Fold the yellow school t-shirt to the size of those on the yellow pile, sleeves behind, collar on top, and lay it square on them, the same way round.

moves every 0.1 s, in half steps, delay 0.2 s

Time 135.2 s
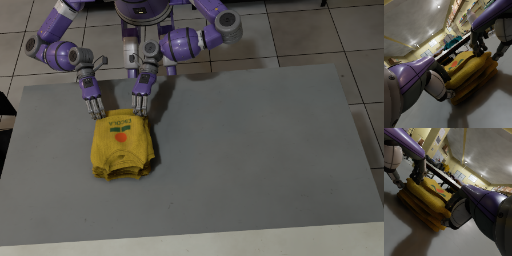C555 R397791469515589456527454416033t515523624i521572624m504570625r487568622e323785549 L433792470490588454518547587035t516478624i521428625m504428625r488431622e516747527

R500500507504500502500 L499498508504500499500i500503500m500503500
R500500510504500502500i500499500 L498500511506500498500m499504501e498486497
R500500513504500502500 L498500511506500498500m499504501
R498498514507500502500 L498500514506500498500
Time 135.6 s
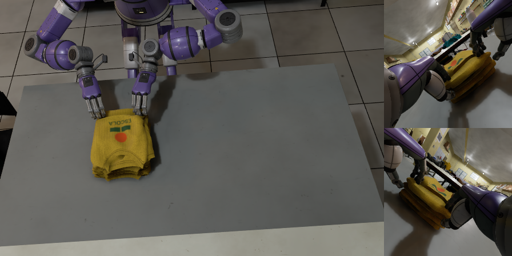C555 R397791470514590458528456414030t515525624i521569626m504569625r487569622e323784548 L433791472491590457518544588031t515476625i521430625m505428625r487431622e516745526

R498498514510500503500 L499498516509500498500
R501494517510500503500 L498494517509500498500m500501500
R501490517508500504500t500498500i500501500m500501500r500502500 L498492517509500498500t500501500i500498501m501500500r500498500
R498488514508502504500 L499488516509502498500i500498500
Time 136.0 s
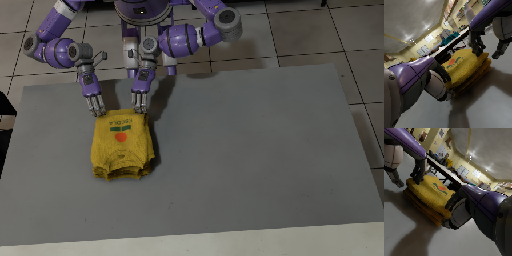C555 R397791474512593464528462412029t515525624i521569626m504569625r487569622e322783547 L433791476492592463519538591030t515475625i521431625m504430626r487431622e515743526

R495482514510504503500t500498500i500502500m500502500r500502500 L504480515509500498500t500502500i500498500m500498500r500498500
R492468516514506502500t500495500i500504500m500505500r500505500 L508468517513500497500t500505500i500496500m500495500r500495500
R486454518518506504500t500498500i500502500m500502500r500502500 L512454519519500495500t500502500i500499500m500498500r500499500e509452508
R483444511519506505500t500493500i500506500m500507500r500506500 L518446511520500497500t500506500i500494500m500494500r500494500e514444515
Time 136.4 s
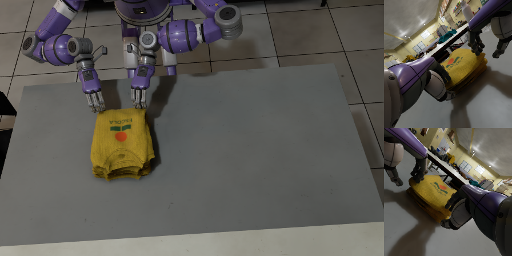C555 R396788477509595470527468409033t515523625i521571626m504571625r487571622e323780543 L433788479493595469520532593032t515477625i521429625m504429626r487429622e516739527

R480440500518506507500t500499500i500501500m500501500r500501500 L522440503519500495500t500501500i500499500m500499500r500499500
R478442494516504505500t500494500i500506500m500506500r500506500 L526440498518500497500t500507500i500493500m500494500r500494500
R476438491516502505500t500499500i500501500m500501500r500501500 L531436494516500498500t500501500i500499500m500499500r500499500
R474438489515502503500t500493500i500507500m500507500r500507500e501446469 L535438493515500496500t500507500i500494500m500494500r500494500
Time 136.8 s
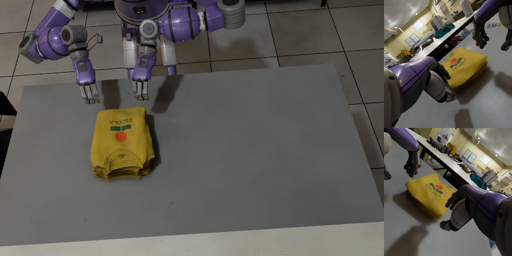C555 R392775479504598483524482405042t515518625i521575626m504576625r487576622e325771535 L437775482496598482521518596041t515481625i521425626m504425626r487424622e519728530

R472436486514502505500t500499500i500501500m500501500r500501500e492430476 L538436491515500496500t500501500i500499500m500499500r500499500
R468436481512502503500t500494500i500506500m500506500r500506500e486422485 L540436487513500497500t500507500i500494500m500494500r500494500
R467434477511500502500t500498500i500501500m500501500r500501500e490426490 L545436483510500497500t500501500i500499500m500499500r500499500
R467434473508500501500t500493500i500507500m500507500r500507499e494434492 L549436478509500498500t500507500i500493500m500493500r500493500
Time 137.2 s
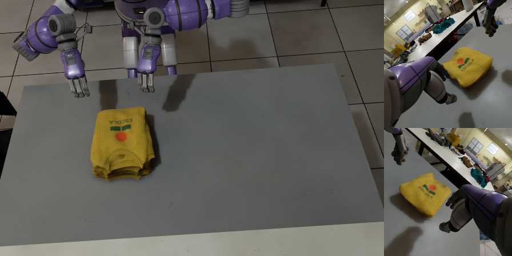C555 R386762477501600494523494403051t515514625i521580626m504580625r487581622e324757529 L445761480498600494521507598050t515486625i521421626m504420626r487420622e523721534

R468440471504502502500t501498500i500502500m500502500r500502499e496442495 L546442475506500498500t500502500i500498500m500498500r500498500
R476456475503502500500t501493500i500507500m500507500r500507500e499460496 L537456479t500507500i500493500m500493500r500493500
R485474484t500494500i500506500m500505500r500505500 L523474487502500499500t500506500i500494500m500494500r500494500
R493488490m500505500 L510488493
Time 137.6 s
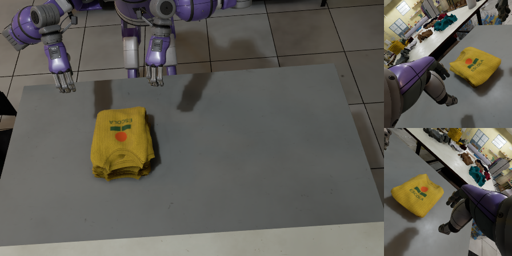C555 R379748472500600500522500402061t515509625i521585626m504585625r487586621e323744528 L455748476500600499521501598061t515491625i521415626m504415626r487415622e524717538

hold
L500500500
hold
hold
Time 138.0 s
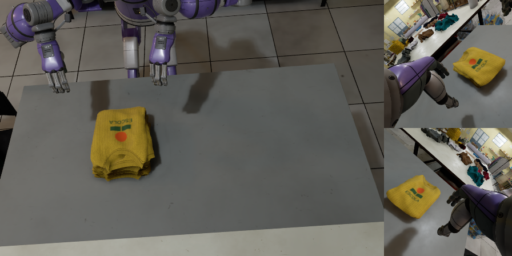C555 R377746470500600500522500403072t515503625i521591626m504591625r487591621e323743528 L457746474500600500521500598072t515497625i521410626m504410626r487409622e524717538

hold
hold
hold
hold
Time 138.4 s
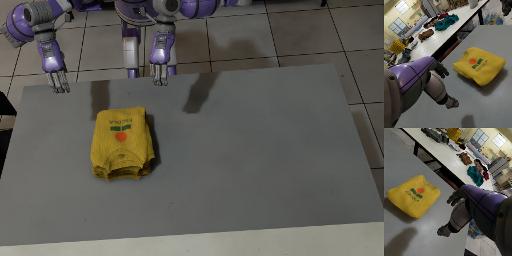C555 R378746470500600500522500403073t515503625i521591626m504591625r487591621e323743528 L457746474500600500521500598072t515497625i521410626m504410626r487409622e524717538

hold
hold
hold
hold
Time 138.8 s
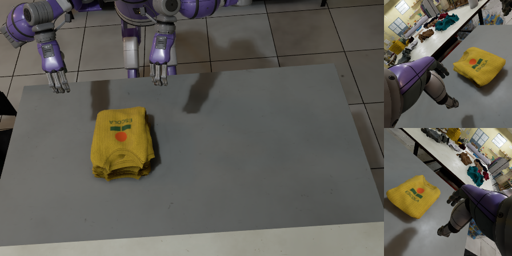C555 R378746470500600500522500403073t515503625i521591626m504591625r487591621e323743528 L457746474500600500521500598072t515497625i521410626m504410626r487409622e524717538

done
